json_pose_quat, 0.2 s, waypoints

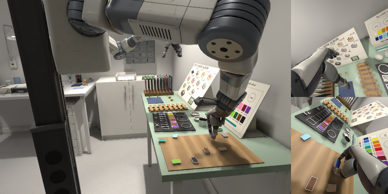R 512 -207 43, 0 -1 -100, 39 92 -1, 14, tips 15 27 124, 15 67 125, 7 44 69, -10 40 61, -21 40 55. L 569 257 349, 0 0 -100, -100 0 0, 96, tips 15 12 123, 21 -106 124, 4 -106 125, -13 -107 122, -28 -104 102. Base. Camera 36 -726 398, 32 91 -28, 94 -34 -3
{"right": {"position": [0.512, -0.207, 0.043], "rotation": [0.000, 0.198, 0.980, -0.007], "gripper": 0.014, "thumb": [0.015, 0.027, 0.124], "index": [0.015, 0.067, 0.125], "middle": [0.007, 0.044, 0.069], "ring": [-0.010, 0.040, 0.061], "little": [-0.021, 0.040, 0.055]}, "left": {"position": [0.569, 0.257, 0.349], "rotation": [0.000, -0.707, 0.707, 0.000], "gripper": 0.096, "thumb": [0.015, 0.012, 0.123], "index": [0.021, -0.106, 0.124], "middle": [0.004, -0.106, 0.125], "ring": [-0.013, -0.107, 0.122], "little": [-0.028, -0.104, 0.102]}, "base": [0.000, 0.000, 0.000]}

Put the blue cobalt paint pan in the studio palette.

{"right": {"position": [0.508, -0.186, 0.047], "rotation": [0.000, 0.240, 0.971, -0.007], "gripper": 0.000, "thumb": [0.016, 0.034, 0.123], "index": [0.016, 0.059, 0.123], "middle": [0.007, 0.044, 0.067], "ring": [-0.010, 0.040, 0.059], "little": [-0.021, 0.040, 0.053]}, "left": {"position": [0.569, 0.258, 0.348]}}
